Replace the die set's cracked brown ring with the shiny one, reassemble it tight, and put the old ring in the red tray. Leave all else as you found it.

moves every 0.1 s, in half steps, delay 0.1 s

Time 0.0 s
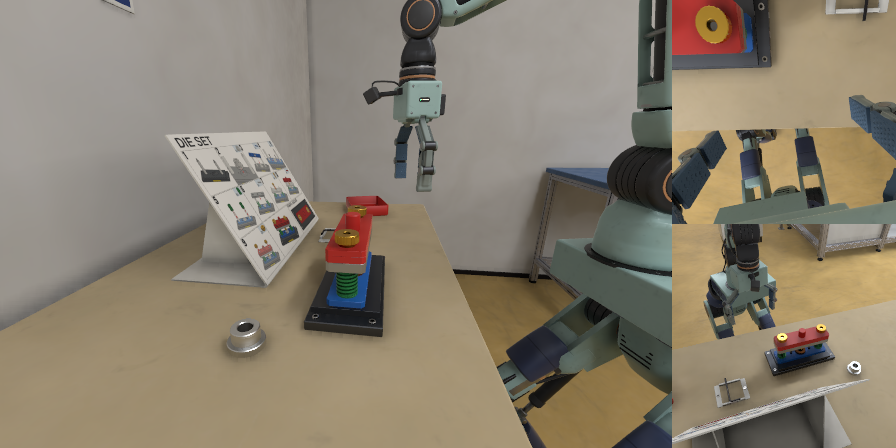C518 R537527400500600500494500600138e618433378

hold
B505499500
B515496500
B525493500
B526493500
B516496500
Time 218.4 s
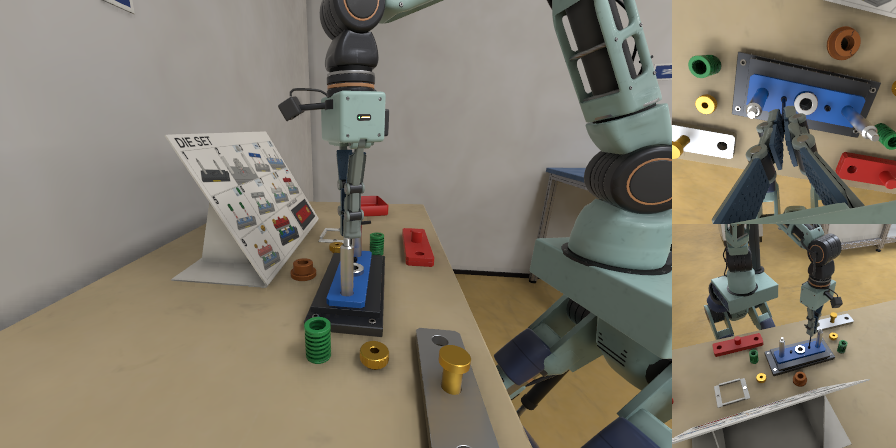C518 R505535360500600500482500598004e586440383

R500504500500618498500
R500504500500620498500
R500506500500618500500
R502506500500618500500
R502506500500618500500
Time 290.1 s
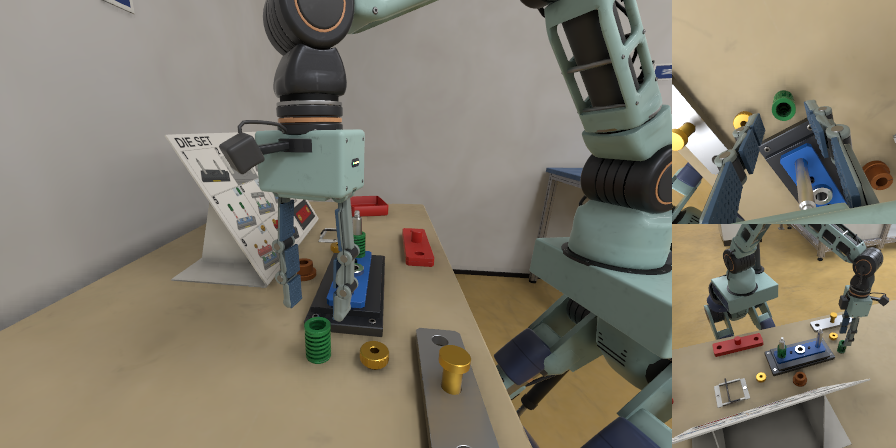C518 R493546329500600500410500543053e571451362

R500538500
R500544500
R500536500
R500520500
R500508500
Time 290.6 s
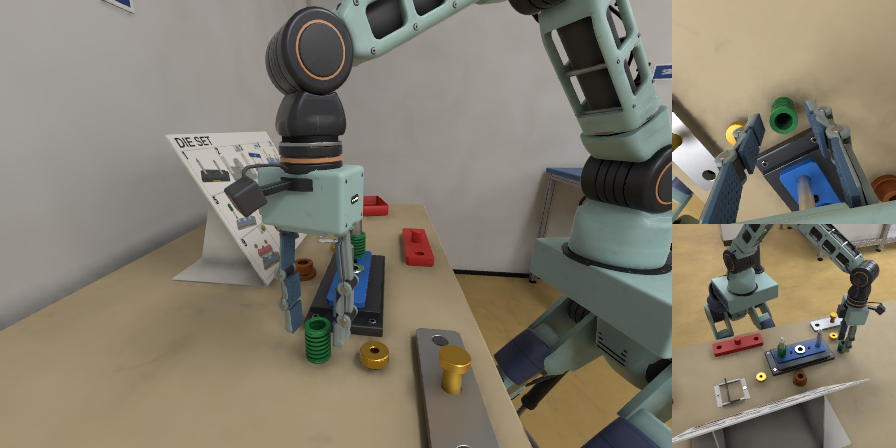C518 R493555329500600500410500543053e568453361

hold
hold
R500500500500500500460
R500500500500500500460
R500500500500500500460
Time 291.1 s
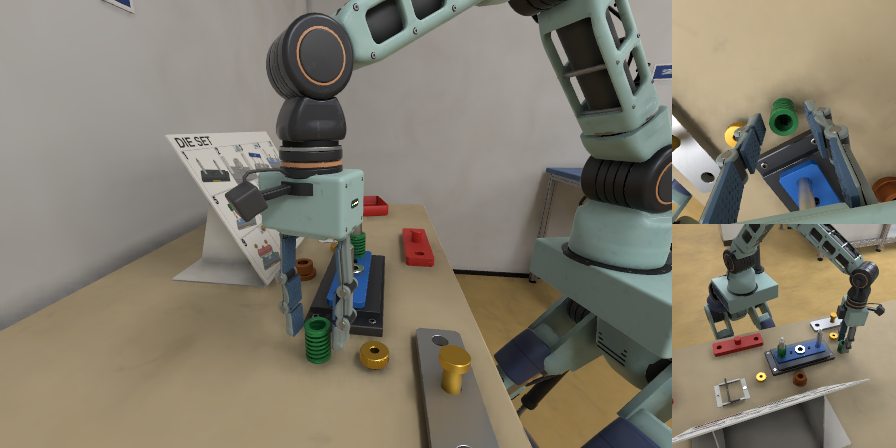C518 R493556329500600500410500543046e568453361

R500500500500500500460
hold
hold
hold
hold
R500486500500498500500
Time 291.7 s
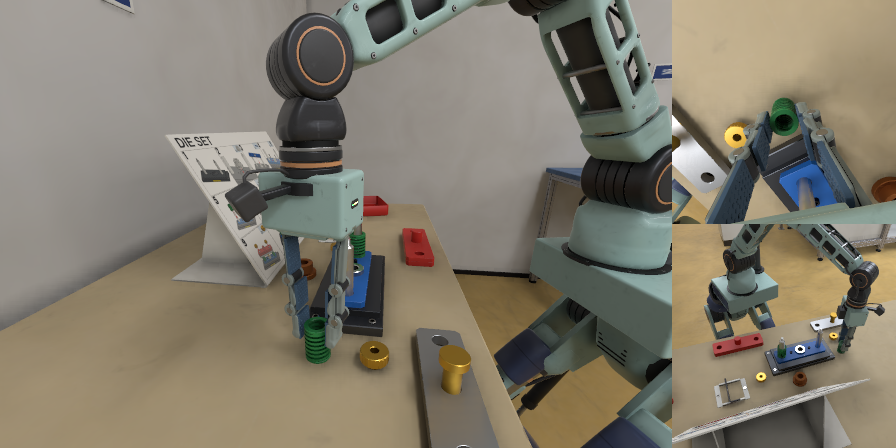C518 R493556329500600500410500543031e568453361

R500468500500496500500
R502438500500492500500
R503416505500488500500
R508402518500486500500
R515404534500484498500
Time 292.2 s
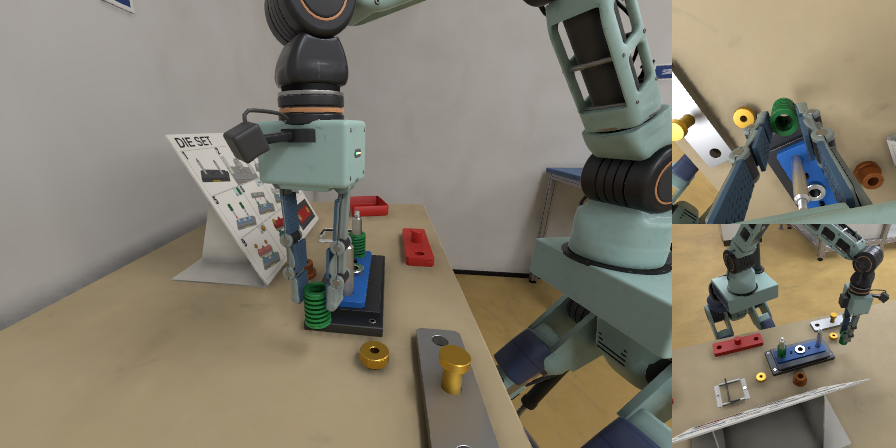C518 R494541330500600500407499536031e571450363

R523414554500484498500
R531428566500484500500
R533444573500486500500
R532462568500488498500
R521488545500490498500
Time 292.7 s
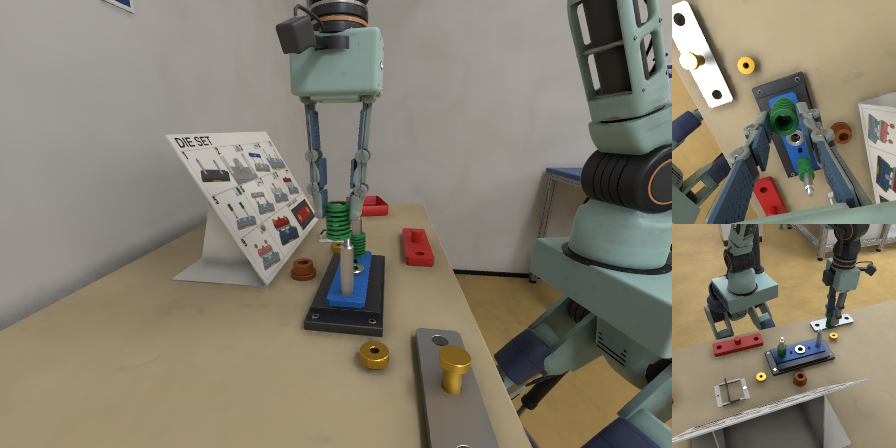C518 R500522344499600500403499524031e584441371

R511506525500492498500
R504510509
hold
R500500500502500500500
hold
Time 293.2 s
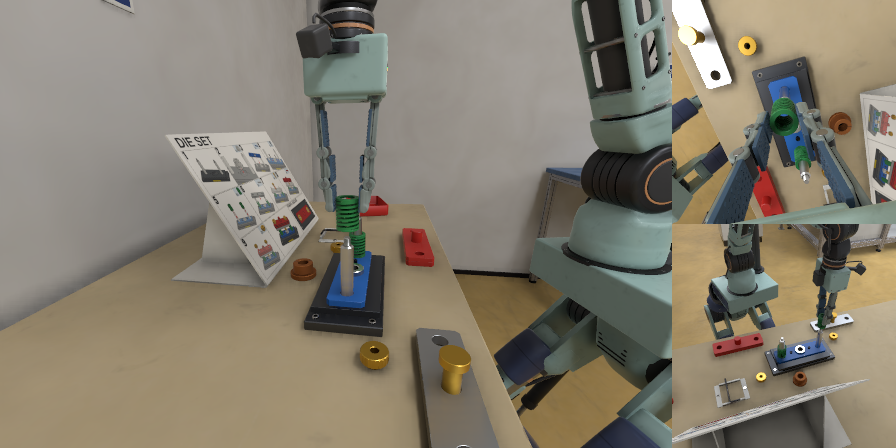C518 R504522351500600500402500518031e587439373

hold
R500512500
R500526502
R500538502
R500546500
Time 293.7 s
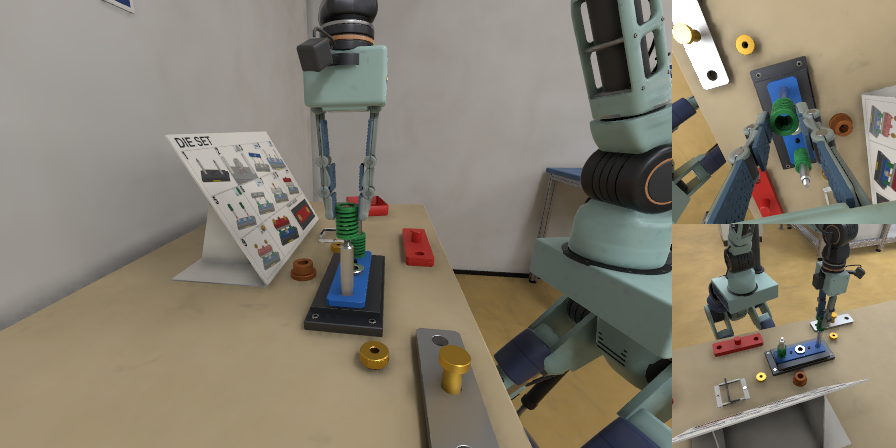C518 R504525351500600500402500518031e587439373

R500560500
R502570500
R500570500
R500560500
R502544500
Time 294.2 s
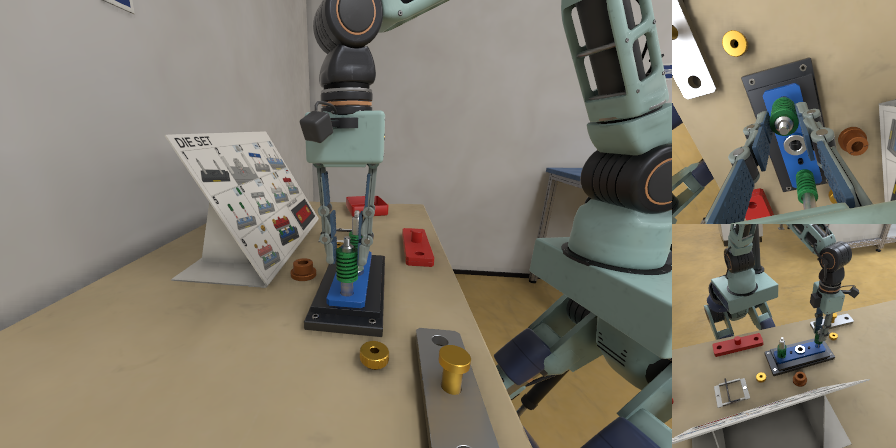C518 R503543351500600500402500518031e583441373

R502524500
R500508500
hold
hold
R500504502500500500521
hold
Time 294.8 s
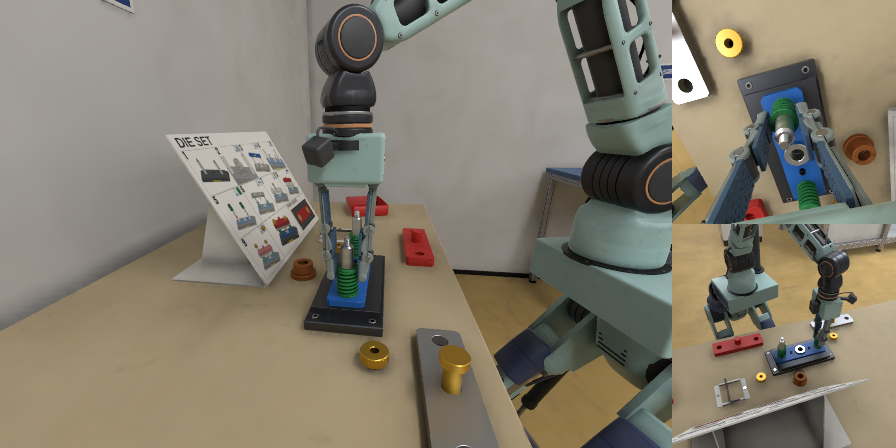C518 R504547351500600500402500518031e581443372

hold
hold
hold
hold
R500490500
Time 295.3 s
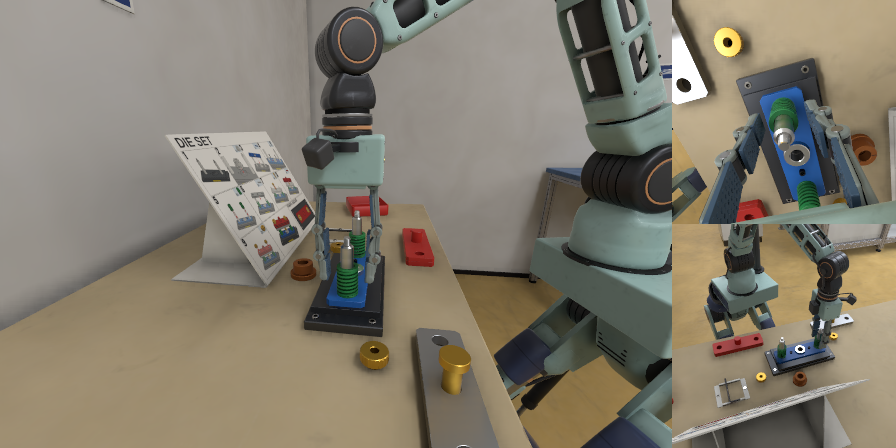C518 R504548352500600500402500518052e581443373

R500478500
R501454494
R503428486
R506432462
R512466429
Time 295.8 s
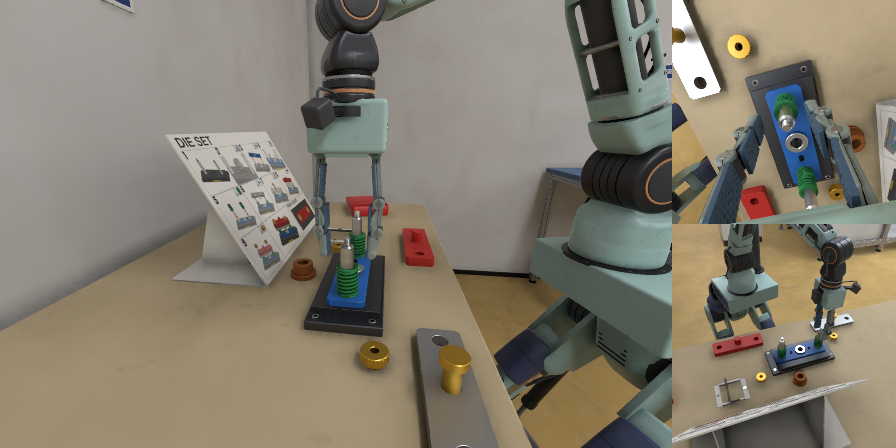C518 R504538350500600500402500518052e584441372

R520502408500498498523
R529526404
R542536411498500500500
R558540421
R570536433
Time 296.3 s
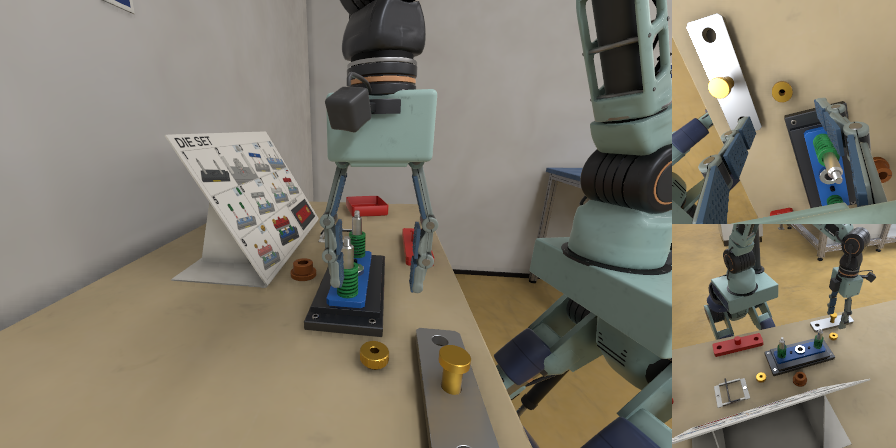C518 R512539326500600500402500518075e584441366

R574534443
R563526454
R543518471500500500500
R524510485
R510504494
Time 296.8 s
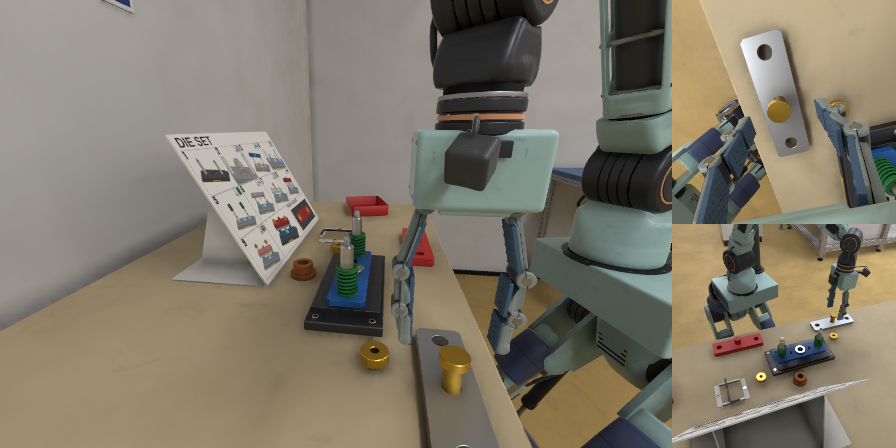C518 R528547313500600500402500518075e590439362

hold
hold
R500516500
R500534500
R500556500
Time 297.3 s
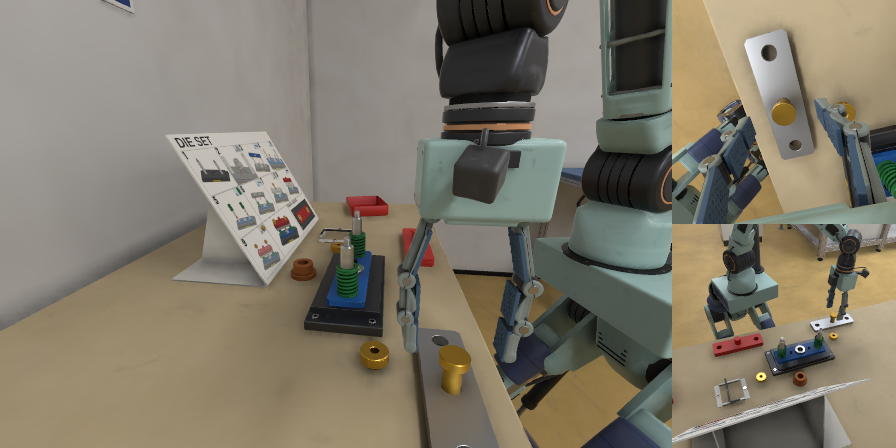C518 R529549313500600500402500518075e590439361

R502568500
R502558500
R500534500
R500514500
hold
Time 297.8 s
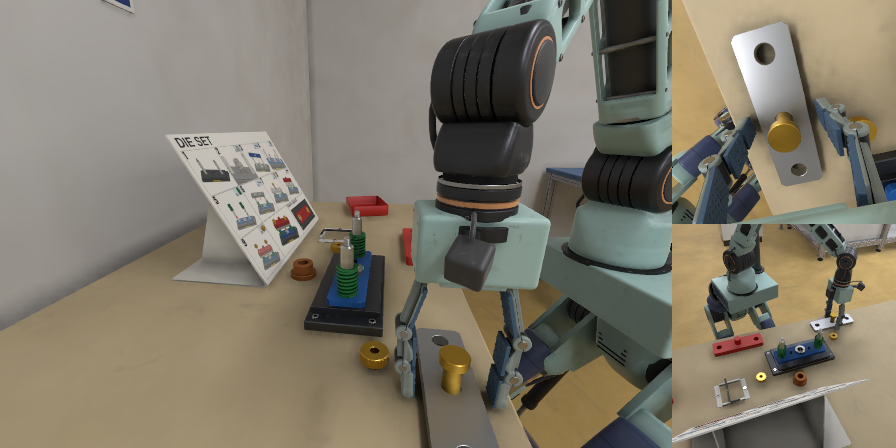C518 R529562313500600500402500518075e584443359

hold
R500498500500500500460
R500498500500500500460
R500500500500500500460
R500500500500500500460
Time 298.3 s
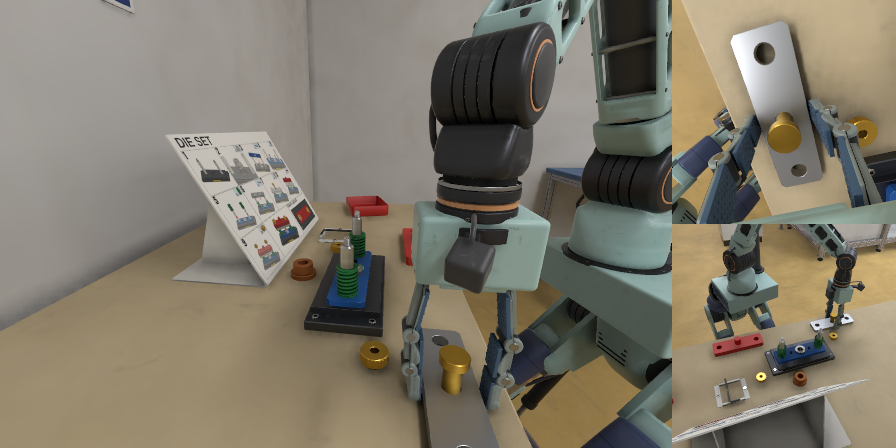C518 R529563313500600500402500518056e584443359

R500500500500500500490
R500500500500500500490
R500500500500500500490
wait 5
R500486500
R500468500
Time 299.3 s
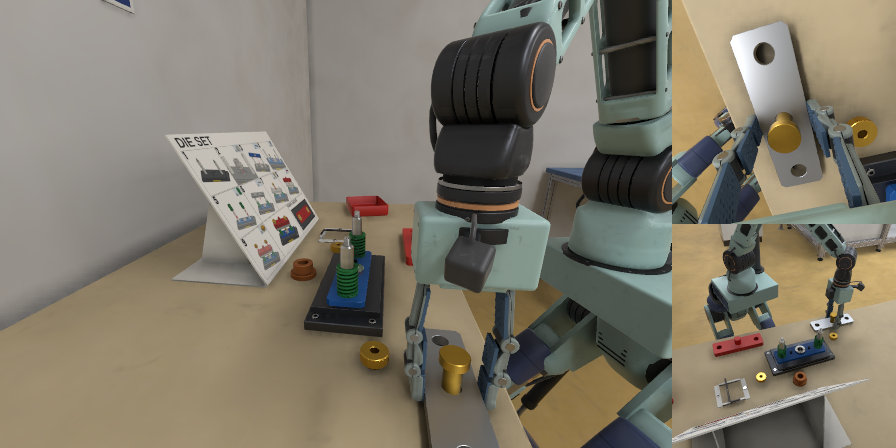C518 R529563313500600500402500518055e584443359

R498436500
R497410505
R491400521
R485404540
R474422562
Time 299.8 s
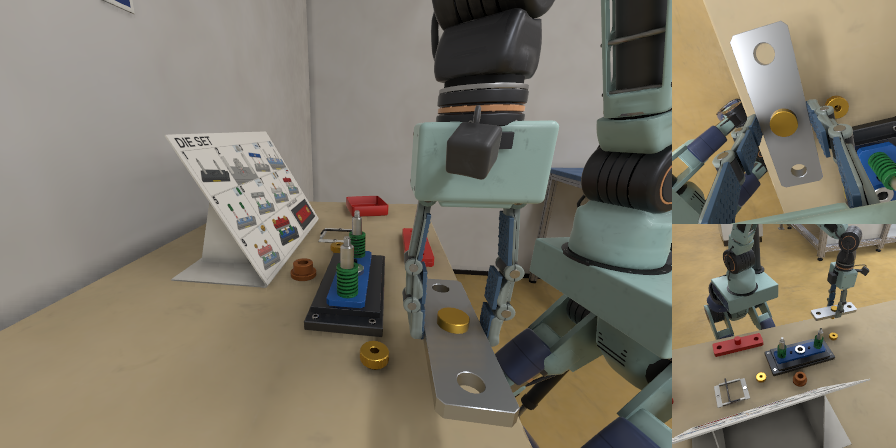C518 R527542316500600500402500518055e592439363

R468442579
R463460592
R460468598
R462474598
R463476596
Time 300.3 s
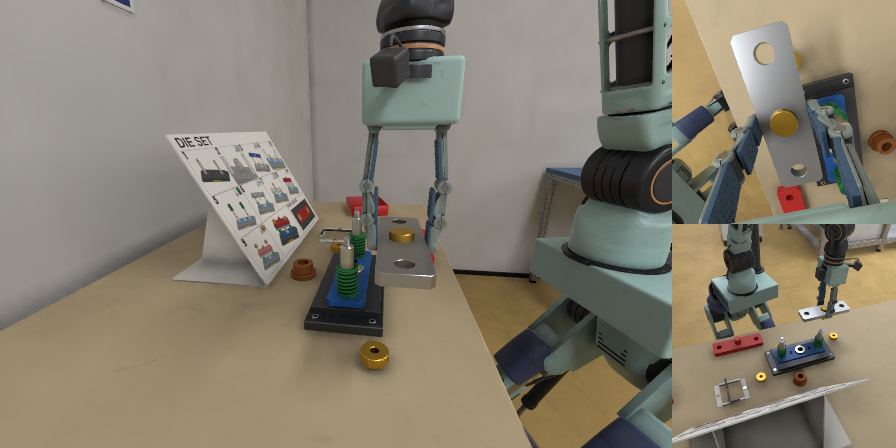C518 R518530339500600500402500518055e597436370

R462474598
R463476596
R464484588
R471494578
R481508549
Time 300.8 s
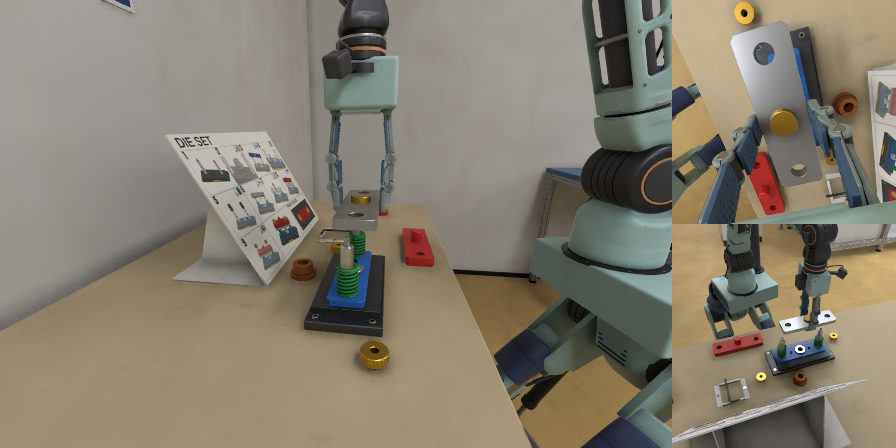C518 R509525365501600500402501518055e594437375

R491520521
R500516502
hold
hold
hold
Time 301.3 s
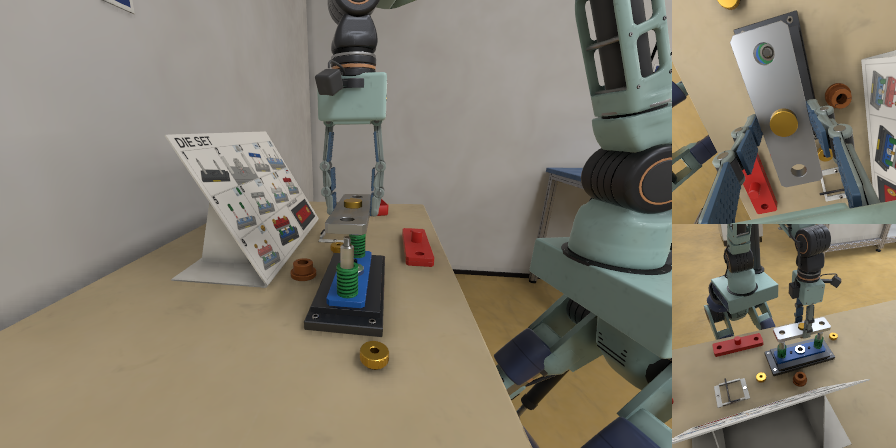C518 R507528369500600500402500518055e591437377

R500508500
R500520500
R502532500
R502538500
R502542500
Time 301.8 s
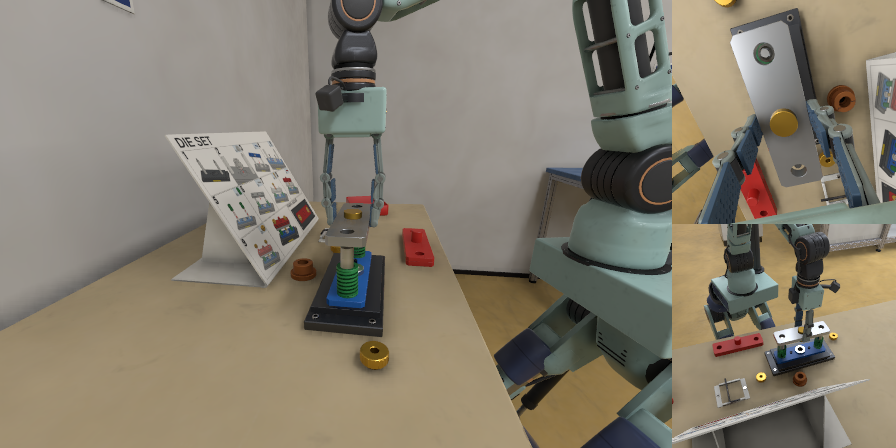C518 R507534369500600500402500518055e590438377

R502542500
R500530500
R500516500
hold
hold
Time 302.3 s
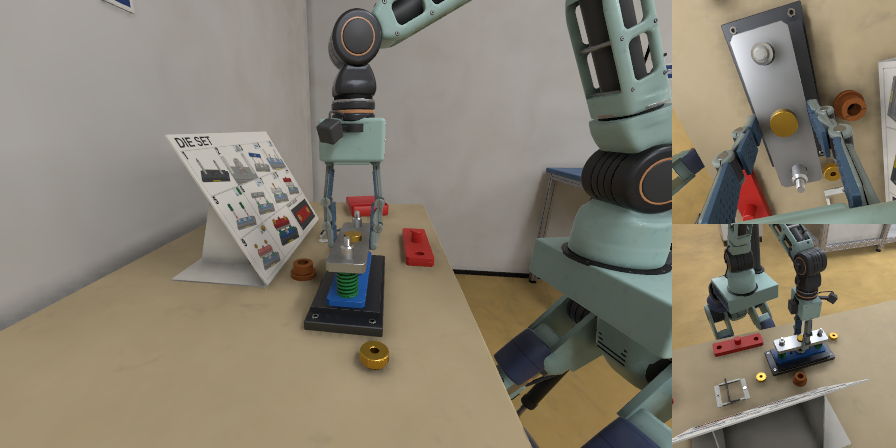C518 R507543369500600500402500518055e587439377

R502502500500500500520
hold
hold
hold
hold
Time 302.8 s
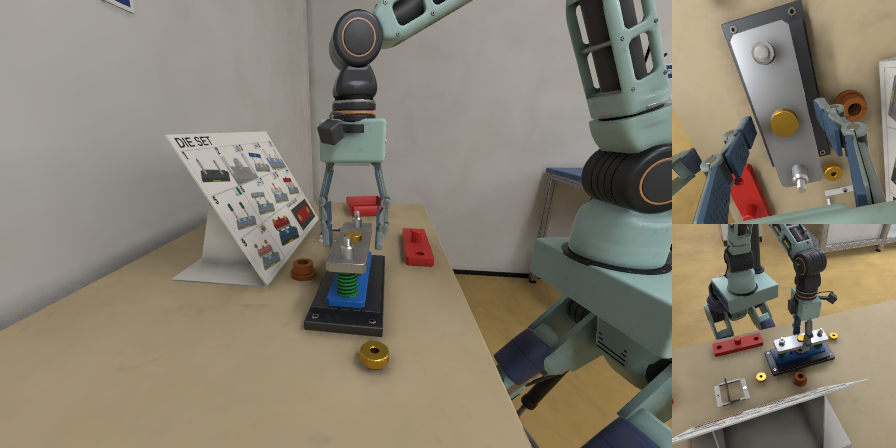C518 R507543369500600500402500518076e587439377

hold
R500498500
R500488500
R500472500
R507448508
R518432520
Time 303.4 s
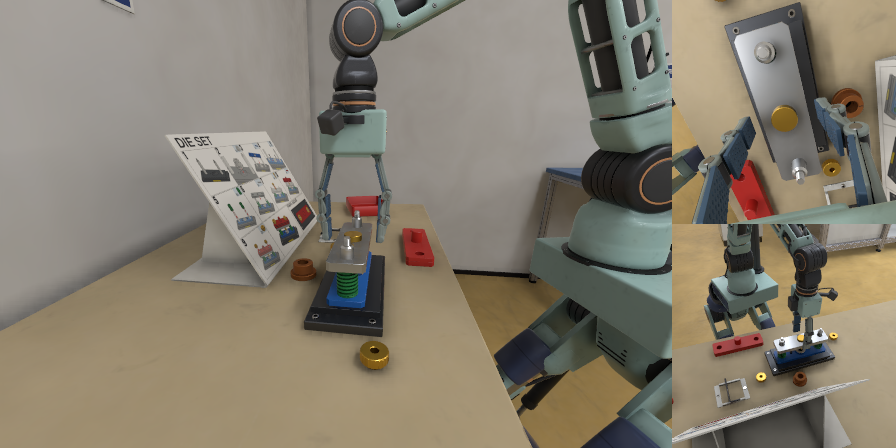C518 R507539369500600500402500518076e588439377

R539444545
R555472565
R563492575
R567502576
R567508576
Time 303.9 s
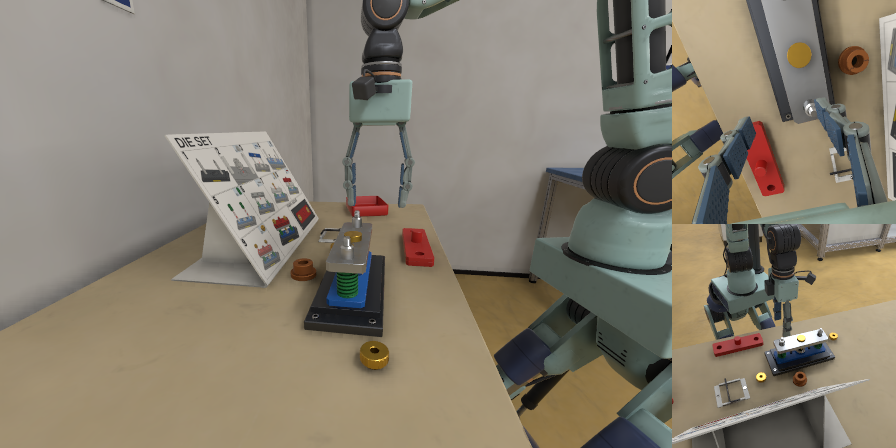C518 R520529384499600500402500518075e603434379

R569508579
R567508576
R565514576
R562530571
R556546563
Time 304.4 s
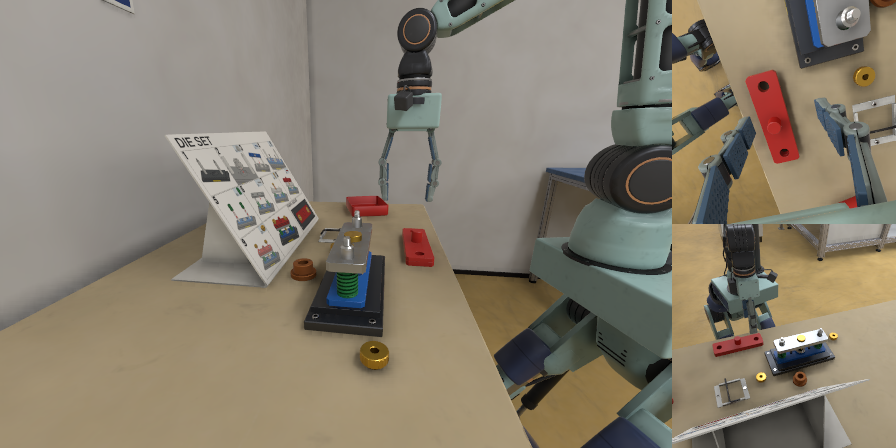C518 R538532405499600499402499518075e616432379

R541564546
R527574528
R512558513
R505538505
R502518500
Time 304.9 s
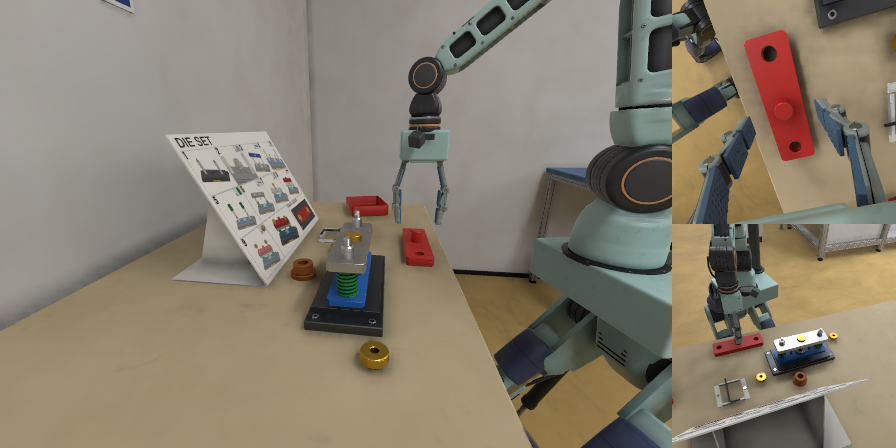C518 R547548414500600499402500518075e614432381

hold
hold
hold
R498512500
R498528500
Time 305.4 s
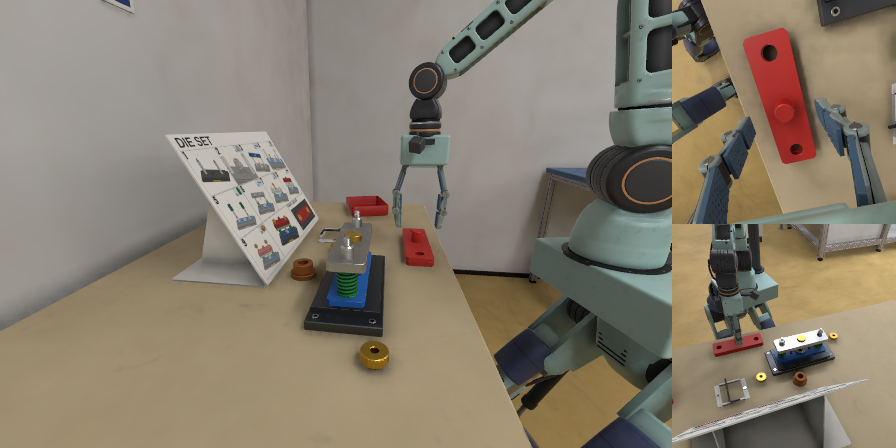C518 R547550414500600500402500518076e613432382

R498546500
R500554498
R500544500
R500526500
R502512500
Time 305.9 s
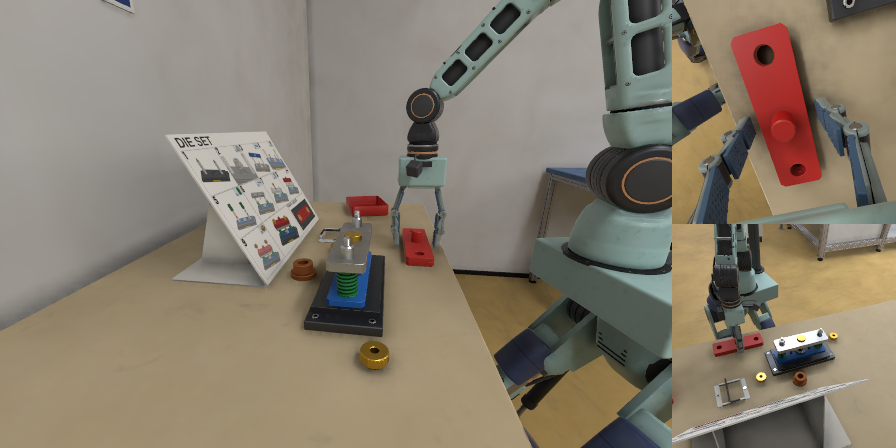C518 R546561414500600500402500518076e606434384

hold
hold
R500498500500500500460
R500500500500500500460
R500500500500500500460
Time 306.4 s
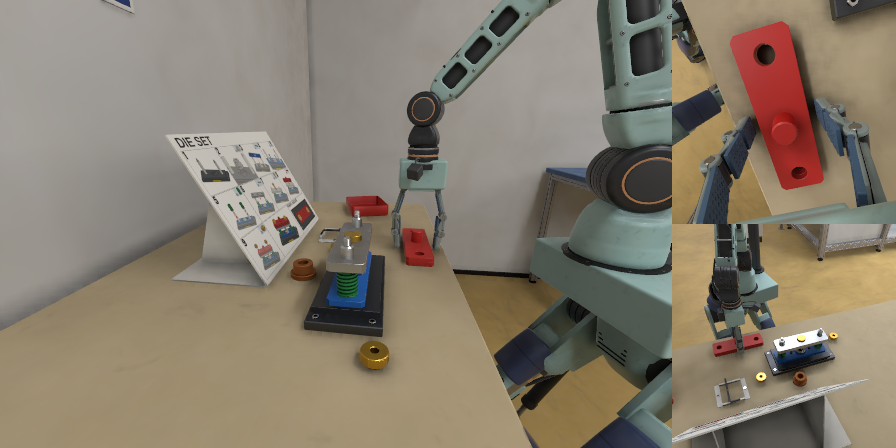C518 R547562414500600500402500518072e605434385

R500500500500500500460
R500500500500500500460
R500500500500500500490
R500500500500500500490
R500500500500500500490
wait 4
R498486500
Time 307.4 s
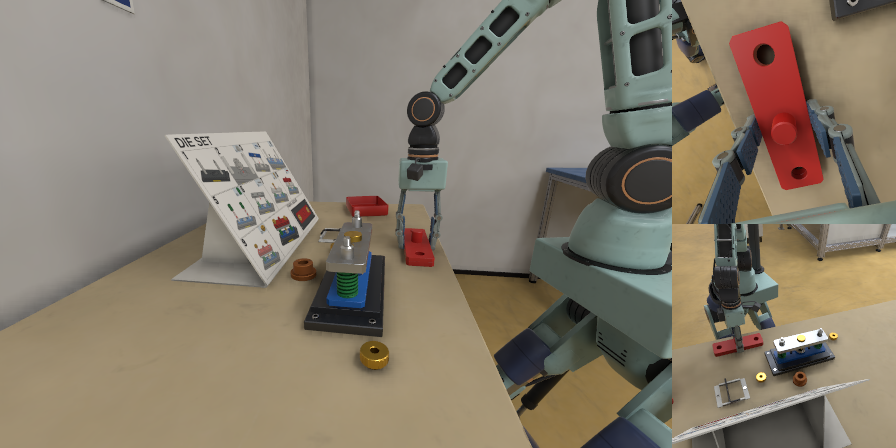C518 R547562414500600500402500518055e605434385

R498468500
R495440495
R488416487
R473408472
R461416455
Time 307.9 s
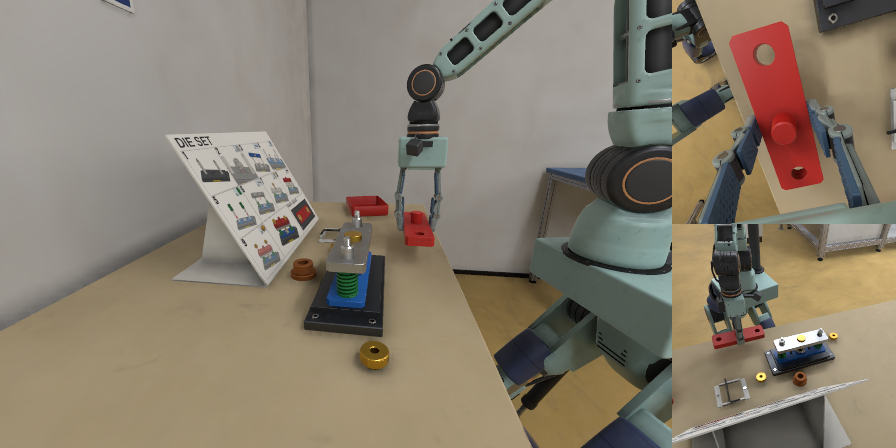C518 R545551413500600500402500518055e612432382

R449434442
R441446434
R438456429
R434460426
R436462427
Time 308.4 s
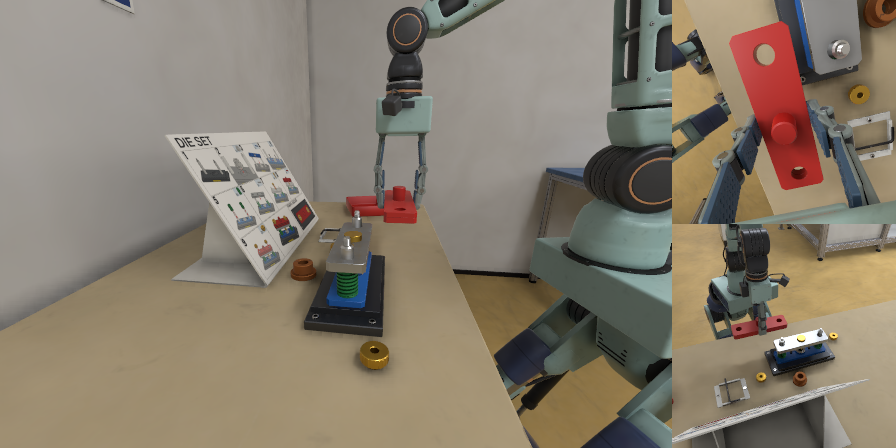C518 R530532395501600500402501518055e611432379

R436460427
R436460427
R438464429
R443484434
R453506445
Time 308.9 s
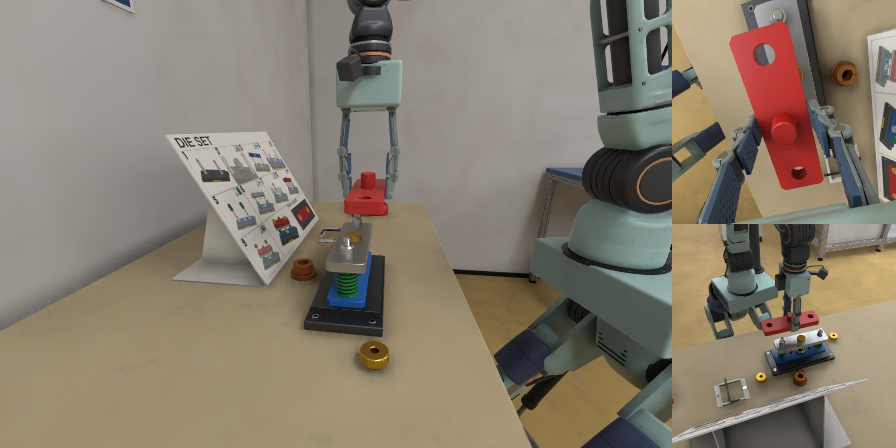C518 R512523375501600500402501518055e599435378

R470520467
R490524490
R500514500
hold
R500496500
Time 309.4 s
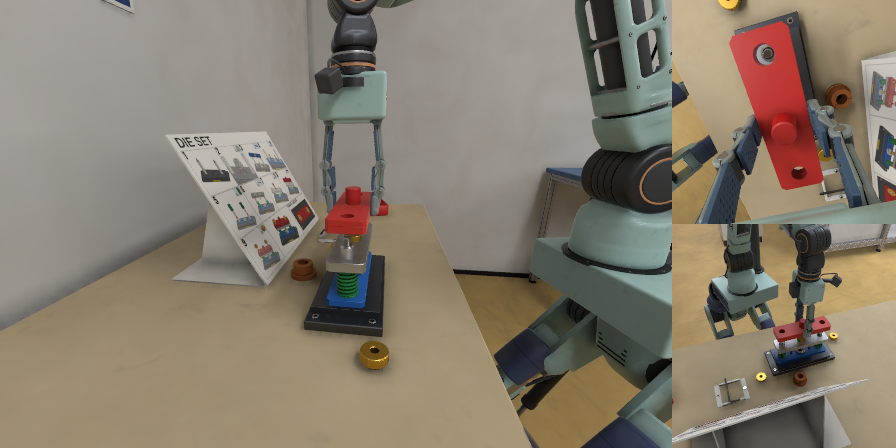C518 R507528369500600500402500518055e591438377

hold
R500498500
R500510500
R502524500
R502538500
R502542500
R500534500
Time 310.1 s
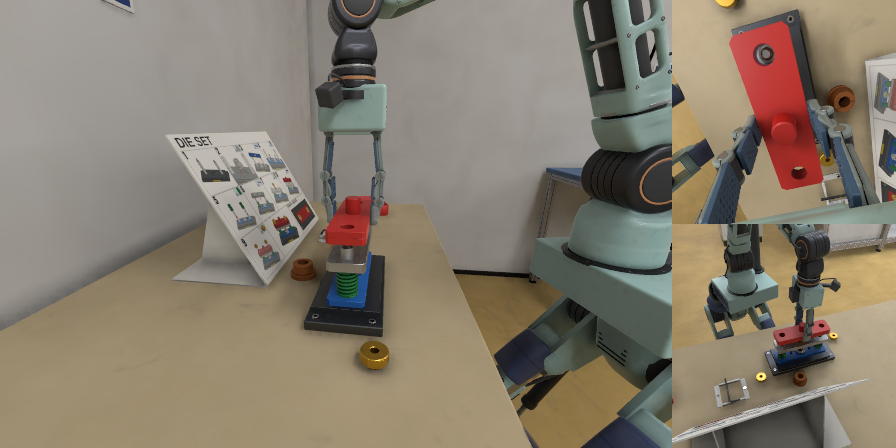C518 R507533369500600500402500518055e590438377

R502520502
R502506500
hold
R500500500
hold
R500502500500500500519
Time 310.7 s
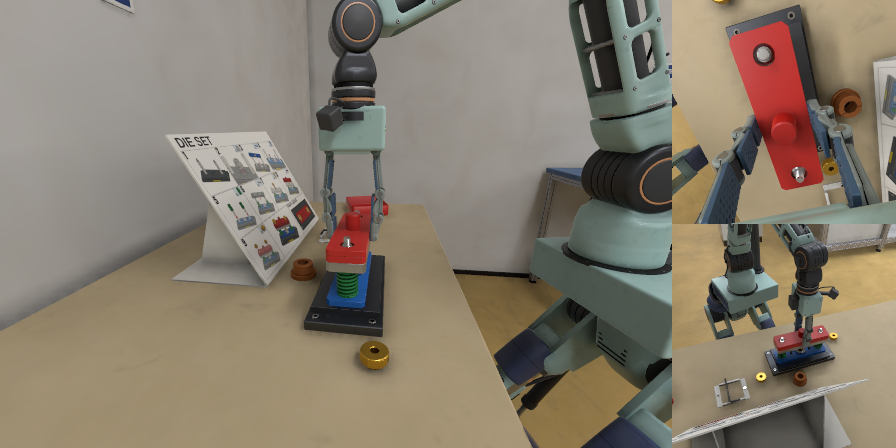C518 R507539369500600500402500518055e589439377

hold
hold
hold
R500498500
R500484500
